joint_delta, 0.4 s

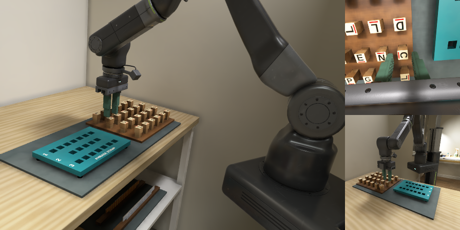R joints -36 53 73 0 54 3, 567 282 72, 0 0 -100, -54 84 0, 32. Torso joints 470. Base. Camera -258 613 403, 77 -54 -34, -53 -84 13

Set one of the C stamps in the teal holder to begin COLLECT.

R499501499501498500500 B500500500
